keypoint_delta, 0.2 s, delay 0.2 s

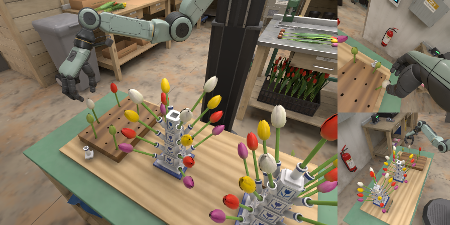R -330 406 592, 3 100 1, -57 2 -82, 41, tips 19 26 148, 31 86 149, 8 86 150, -13 48 79. Camera 1431, -1 66 76, 100 2 0

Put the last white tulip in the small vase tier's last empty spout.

R496505500500500501501501501t500500500i500500500r500500500
